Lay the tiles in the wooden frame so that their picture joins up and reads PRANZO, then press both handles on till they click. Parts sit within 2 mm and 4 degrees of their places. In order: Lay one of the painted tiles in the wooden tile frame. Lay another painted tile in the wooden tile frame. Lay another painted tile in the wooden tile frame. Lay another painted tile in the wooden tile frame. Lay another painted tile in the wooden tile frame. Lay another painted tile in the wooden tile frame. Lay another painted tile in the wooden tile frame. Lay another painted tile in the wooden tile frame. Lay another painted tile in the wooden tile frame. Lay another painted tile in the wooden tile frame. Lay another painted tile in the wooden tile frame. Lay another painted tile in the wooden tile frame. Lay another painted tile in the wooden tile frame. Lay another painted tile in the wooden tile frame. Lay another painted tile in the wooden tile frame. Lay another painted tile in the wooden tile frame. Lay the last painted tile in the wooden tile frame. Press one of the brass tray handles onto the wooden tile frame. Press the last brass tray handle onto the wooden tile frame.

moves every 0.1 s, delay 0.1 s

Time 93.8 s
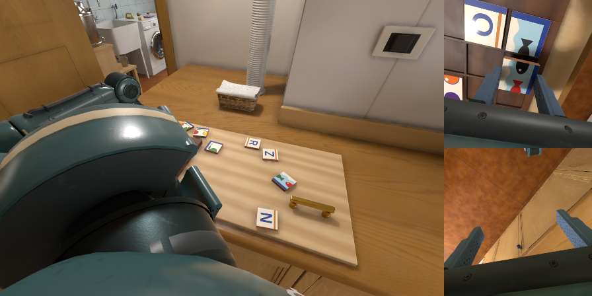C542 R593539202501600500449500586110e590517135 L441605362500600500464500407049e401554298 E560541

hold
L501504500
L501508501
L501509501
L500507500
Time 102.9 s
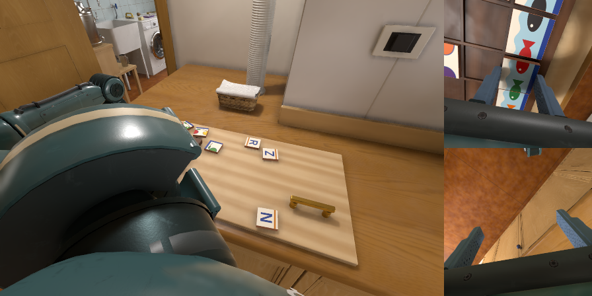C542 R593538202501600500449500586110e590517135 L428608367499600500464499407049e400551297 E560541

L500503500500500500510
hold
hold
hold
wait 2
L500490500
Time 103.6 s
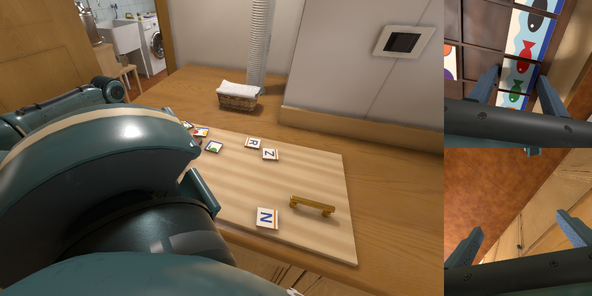C542 R593538202501600500449500586110e589517135 L428609367499600500464499407059e400552298 E560541

L502481500e500498501
L508485502
L516493504
L527497506
L538499508
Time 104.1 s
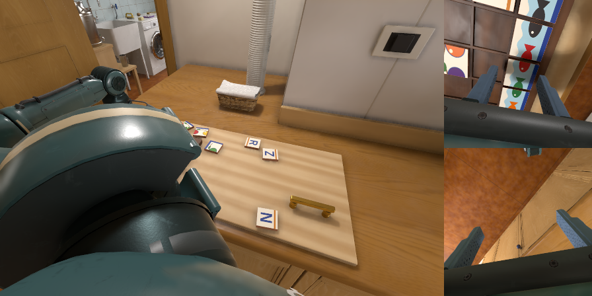C542 R593539202501600500449500586110e590517135 L432603368499600500464499407059e401551300 E560541

L549500510500501500500e511501533
L556500512e515501539
L558500513500501500500e520497544
L560500513e524496545
L559499512500501499500e528494544
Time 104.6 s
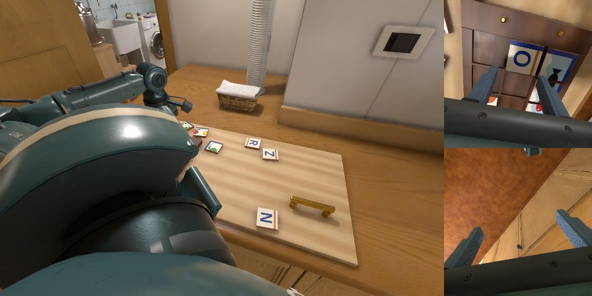C542 R593539202501600500449500586110e590517135 L458603374499600500463499407059e408550319 E560541

L557499512e530492541
L551500511500501500500e532493537
L544500509
L531502507
L521504504501501499500
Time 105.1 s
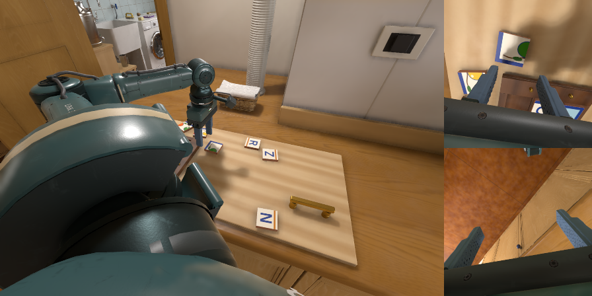C542 R593539202501600500449500586110e589517135 L485603380499600499462499408059e424546340 E560541

L510503502
hold
hold
hold
hold
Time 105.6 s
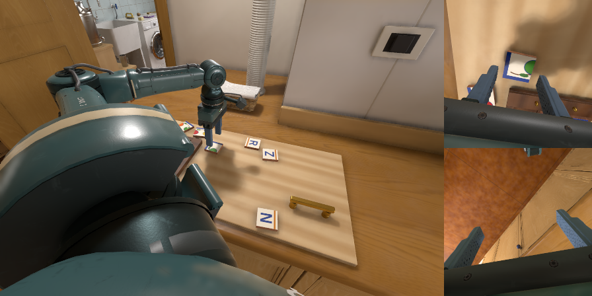C542 R593539202501600500449500586110e589517135 L493604381499600500461500408059e428545344 E560541

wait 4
L499513500
L499524501
L499522501
L500513500
L500506499
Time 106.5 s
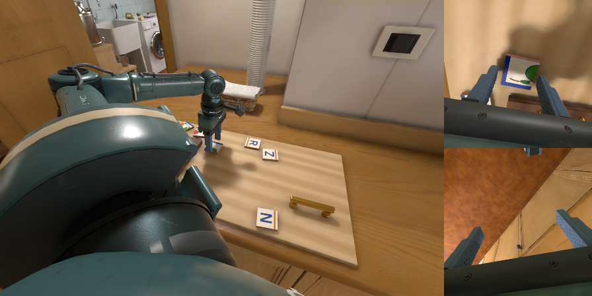C542 R593539202501600500449500586110e589517135 L492611382499600500461500408059e428544344 E560541

L500502500
hold
L500500500500500500483
hold
hold
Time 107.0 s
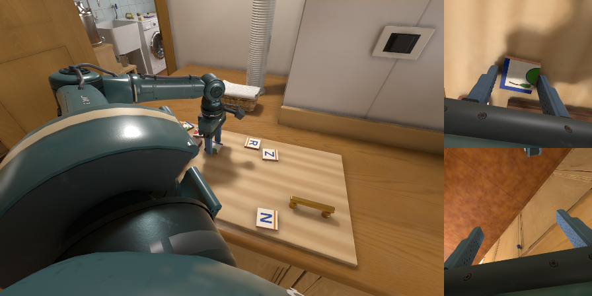C542 R593539202501600500449500586110e589517135 L492613381499600500461500408058e428544344 E560541

hold
hold
hold
L500488500
L499477500
L497476500500504500500
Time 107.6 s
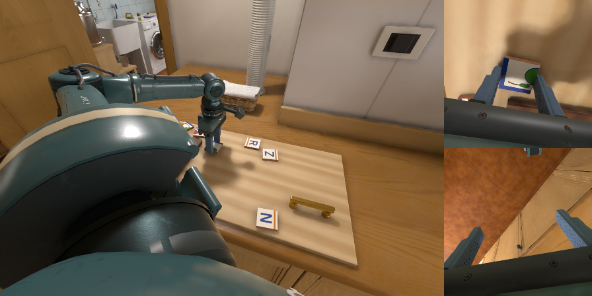C542 R593539202501600500449500586110e589517135 L492611381499600500461500408049e428544344 E560541

L494481500500509500500
L490489501499516500500
L486496502499522501500e493504494
L482500502500527500500e489506490
L480500502500532500500e487506488
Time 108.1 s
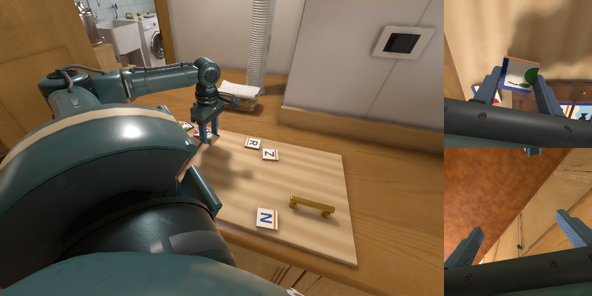C542 R593539202501600500449500586110e589517135 L488603382499600500441499419049e425545341 E560541

L479500501500533500500
L479500502500534500500
L478500502500534500500
L478500502500534500500
L478500502500534500500e490505488
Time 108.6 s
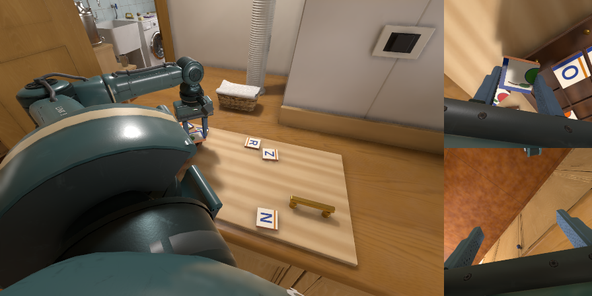C542 R593539202501600500449500586110e589517135 L477603383499600500405499468049e419547335 E560541

L479500502500534500500
L482501501500530501500
L485502501500525501500
L489504501500519500500
L492506501500512500500
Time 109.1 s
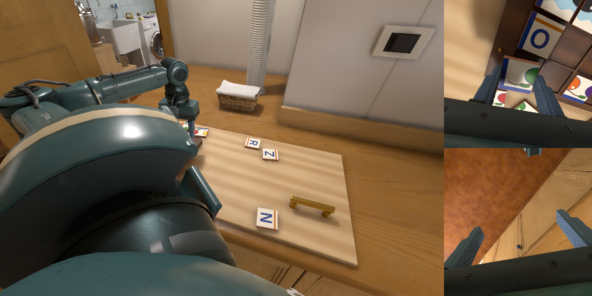C542 R593539202501600500449500586110e590517135 L467603383499600500402499520049e414548330 E560541

L496504500500506500500
hold
L500500500
hold
L500501500
L500505500
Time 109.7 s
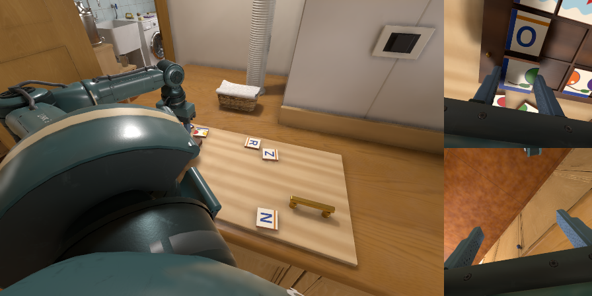C542 R593539202501600500449500586110e589517135 L464605384499600500407499535049e413548328 E560541

L500509500
L500509500501500500500
L501507500
L500504499
L500503500500500500510
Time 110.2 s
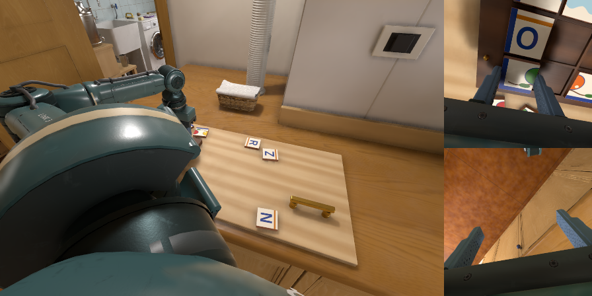C542 R593539202501600500449500586110e590517135 L464608384499600501407499536049e413548328 E560541

L500502501e501503501
Le501503501
hold
hold
hold
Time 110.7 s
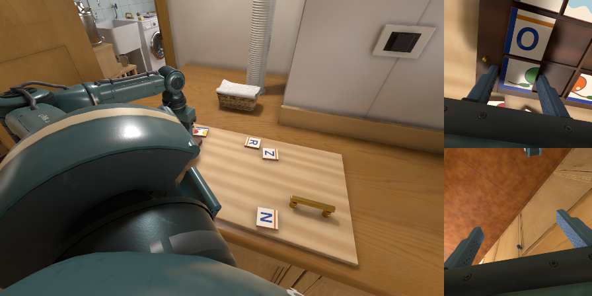C542 R593538202501600500449500586110e589517135 L464609384499600501407499536059e413548328 E560541

L500490500
L501481501
L504482504500502500500
L510487509499504500500
L518493517499507500500
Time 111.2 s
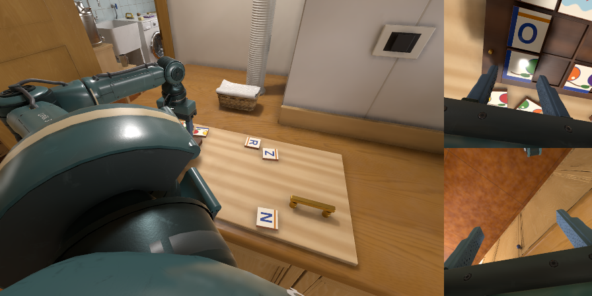C542 R593538202501600500449500586110e590517135 L465602385499600501407499537059e414547329 E560541

L524498524500509500500
L530500530500511500500
L535500535500513500500
L538500537501515500500
L537500535501514500500
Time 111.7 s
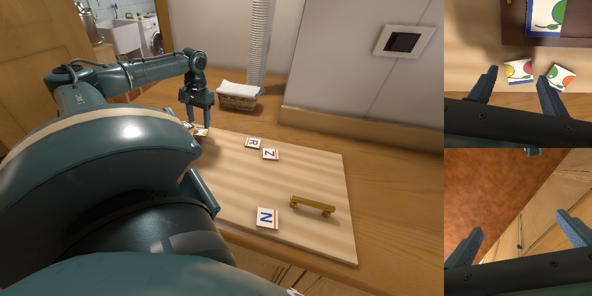C542 R593538202501600500449500586110e590517135 L481601400499600500417499555059e428543344 E560541

L533500532500513500500
L527500527500510500500
L520502520501508499500e529494512
L513503513501505499500e518495506
L505502506e509498502
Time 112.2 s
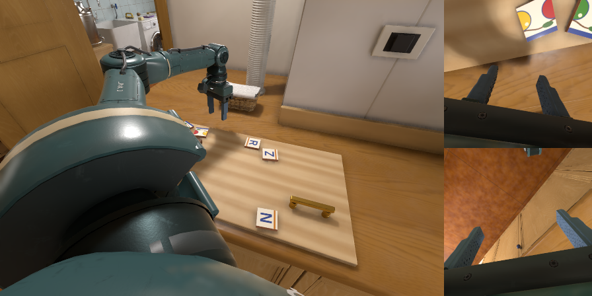C542 R593539202501600500449500586110e589518135 L495602415499600500429500571059e449540355 E560541

L502501502e503500500
hold
L500500500
hold
hold
B499502501
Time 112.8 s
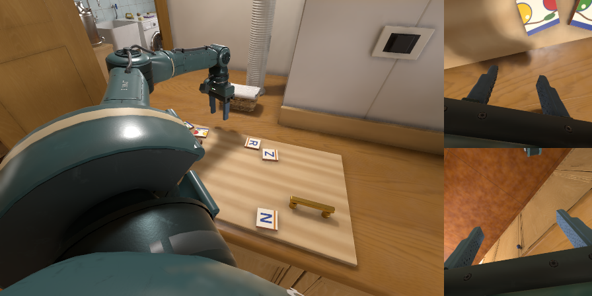C542 R593539202501600500449500586110e589518135 L496603416499600500430499571059e451540356 E560541

B495506504
B489513509
L498500500500501500500 B483519514
B479525518
B475529520
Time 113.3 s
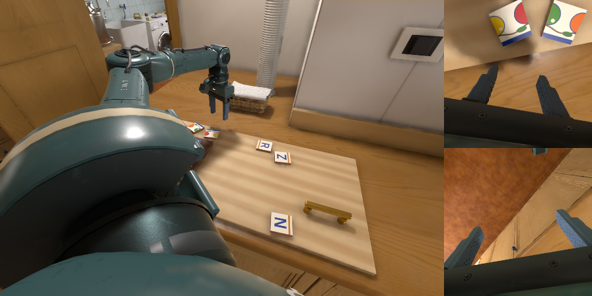C542 R593539202501600500449500586110e589518135 L496603416499600500430499572059e451540356 E560541

B472532522
B471533524
B471533524
B473532523
L501500500 B475530521
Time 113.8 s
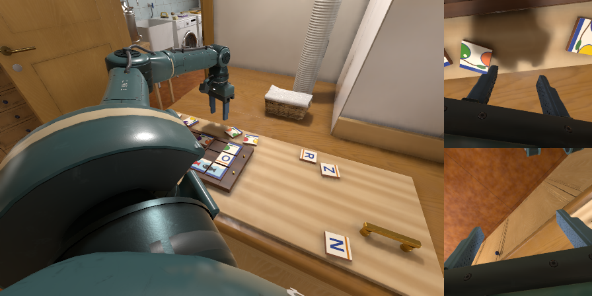C542 R593539202501600500449500586110e591517133 L496603416499600500431499572059e454540356 E560541

B478526519
B481521516
B487515511
B493509506
L501500500
